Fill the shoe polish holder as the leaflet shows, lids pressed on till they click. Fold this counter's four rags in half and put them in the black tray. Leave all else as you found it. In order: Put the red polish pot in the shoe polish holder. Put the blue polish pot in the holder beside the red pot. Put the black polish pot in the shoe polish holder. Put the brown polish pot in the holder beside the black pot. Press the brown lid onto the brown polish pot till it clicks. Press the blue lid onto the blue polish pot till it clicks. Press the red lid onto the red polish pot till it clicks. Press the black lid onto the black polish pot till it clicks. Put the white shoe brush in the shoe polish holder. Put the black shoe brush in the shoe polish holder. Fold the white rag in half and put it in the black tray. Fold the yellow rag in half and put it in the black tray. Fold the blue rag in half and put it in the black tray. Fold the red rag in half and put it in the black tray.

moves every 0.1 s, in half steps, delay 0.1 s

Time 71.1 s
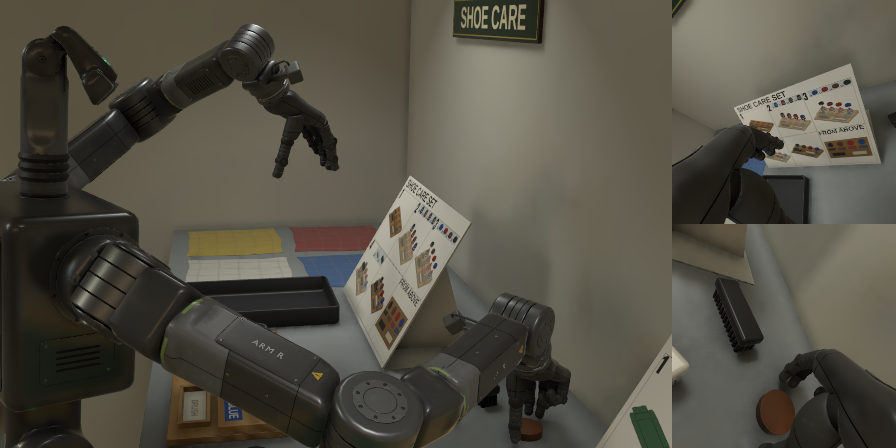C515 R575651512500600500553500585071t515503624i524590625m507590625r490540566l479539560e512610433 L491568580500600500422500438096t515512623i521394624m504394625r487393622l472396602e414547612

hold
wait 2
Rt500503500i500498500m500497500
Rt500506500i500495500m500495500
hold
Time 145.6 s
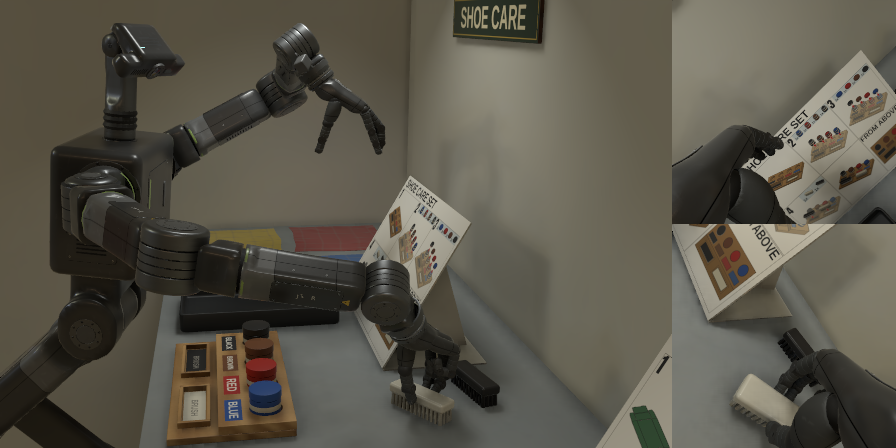C515 R537647528500600500572500569028t515525624i523568625m506568625r490540559l479540554e446586511 L511568633500600500400500503096t515512623i521394624m504394625r487393622l472396602e472547707

R496478502
R491460500r500501499l500501499
R482440500500502500500
R462432497500508500500e457466473
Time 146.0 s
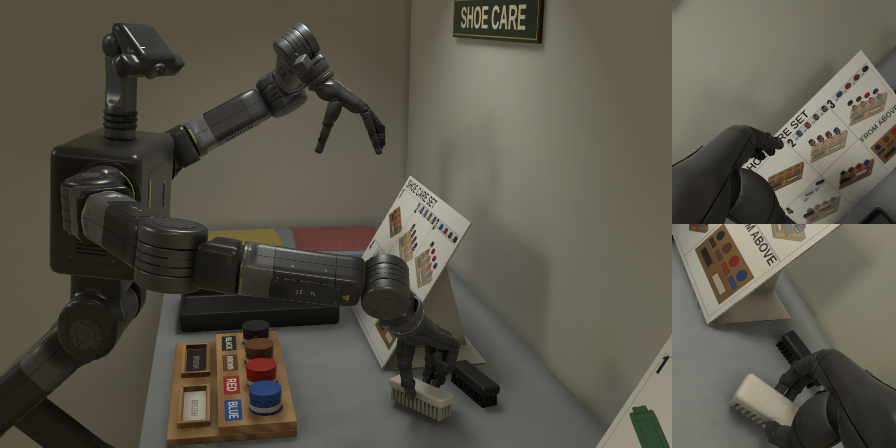C515 R537644528500600500572500569028t516525624i523568625m506568625r490541557l478541552e445585510 L511568633500600500400500503096t515512623i521394624m504394625r487393622l472396602e472547707

R436442497500514500500t503534487r499501499e427468459
R414458495498520501500e405478452
R405464495500522500500e400492455
R405466495500522500500e402500463
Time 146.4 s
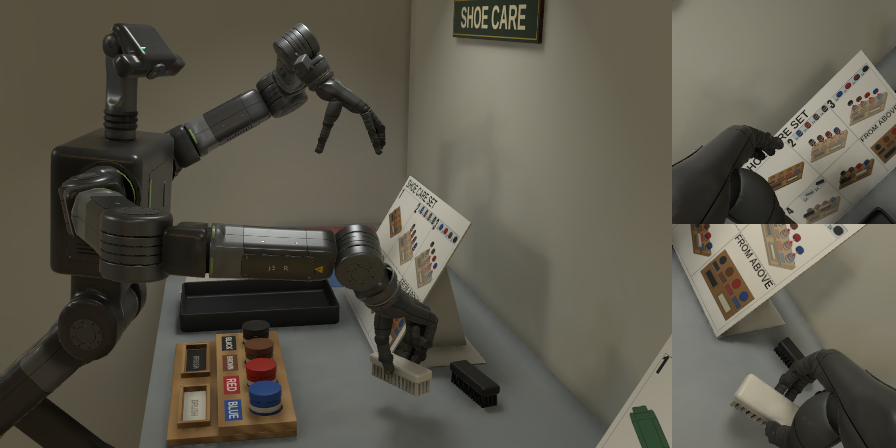C515 R526633527500600500578500563028t515525624i523568625m506567625r490542556l478542551e432579503 L511568633500600500400500503096t515512623i521394624m504394625r487393622l472396602e473547707

R408464496501520502500
R406472497501520502500
R405480499501520502500
R402490499500520500500
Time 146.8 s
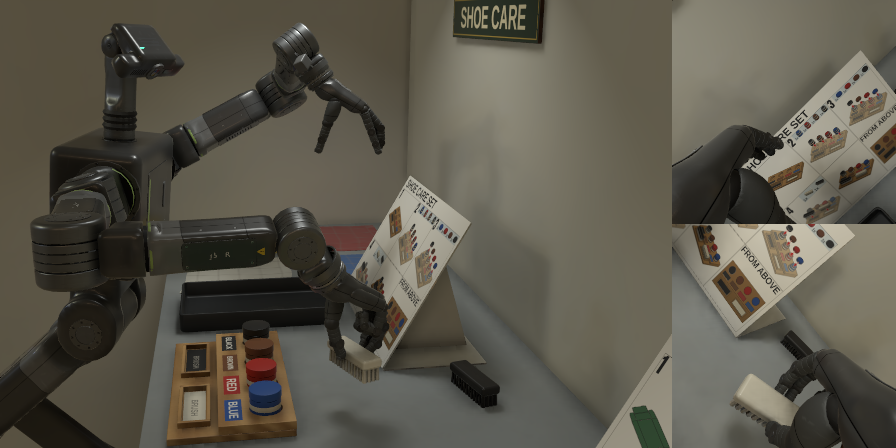C515 R508627526500600500586500551028t515525624i523568625m506567625r489542556l478542551e413580497 L511568633500600500400500503096t515512623i521394624m504394625r487393622l472396602e473547707

R402494501500520500500
R401498499500520500500
R402498501501520502500
R402498501501520502500e401536517
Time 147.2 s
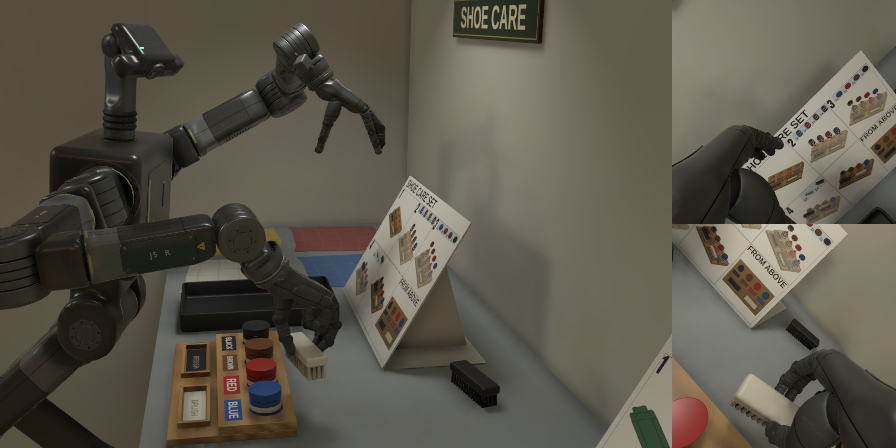C515 R489627526501600500592499539028t515525624i523568625m506567625r489542556l478542551e393585496 L511568633500600500400500503096t515512623i521394624m504394625r487393622l472396602e473547707

R402498501501520502500e399542523
R402498501500520500500
R402496501499520503500
R403504500499518503500
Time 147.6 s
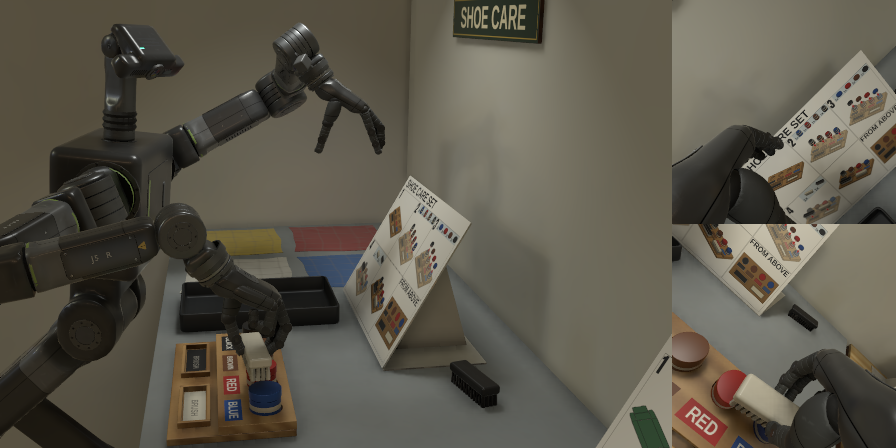C515 R470627526501600500597499526028t515525624i523568625m506567625r489542556l478542551e373593500 L511567633500600500400500503096t515512623i521394624m504394625r487393622l472396602e473547707

R410514499501514502500e403530552
R426534500500510500500e414532556
R444554500e432524551
R469558500e453516535
